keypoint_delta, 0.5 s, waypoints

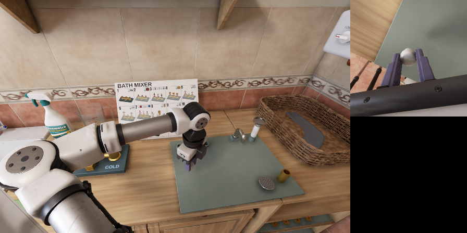R 58 484 344, 0 100 0, 63 0 78, 26. Base. Head 28 37. Camera 1473, 0 61 80, 100 0 0

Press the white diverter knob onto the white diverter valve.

R308464543516500520483500480 B500500500
